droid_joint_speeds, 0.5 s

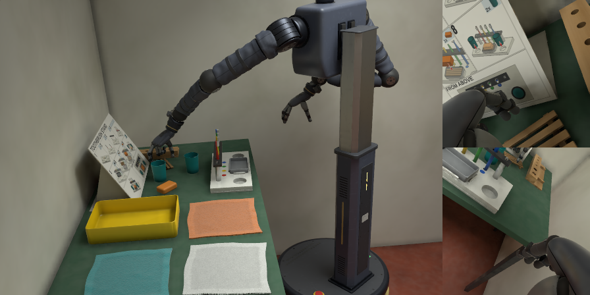R joints -21 29 -40 132 4 -60 4, 249 -59 141, 0 0 -100, 71 70 0, 96, tips 15 -12 123, 21 106 124, 4 106 125, -13 107 122, -28 104 102. L joints 53 37 -90 42 40 -56 107, 581 497 47, 0 0 -100, -28 -96 0, 84, tips 15 2 124, 24 -96 125, 6 -97 125, -10 -40 66, -21 -40 59. Torso joints 896. Base. Camera -1152 1571 906, 71 -59 -38, -66 -75 -7

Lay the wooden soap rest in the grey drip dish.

[0.00, 0.00, 0.00, 0.00, 0.00, 0.00, 0.00, 0.00, 0.000, 0.000, 0.000, 0.000, 0.000, 0.000, 0.000, 0.000, 0.000, 0.000, 0.000, 0.000, 0.000, 0.000, 0.000, -0.06, -0.13, 0.02, -0.26, 0.01, 0.12, -0.06, 0.25, 0.000, -0.008, 0.001, 0.000, 0.005, 0.000, 0.000, 0.007, 0.000, 0.000, 0.000, 0.000, 0.000, 0.000, 0.000, 0.000, 0.000, 0.000, 0.000]
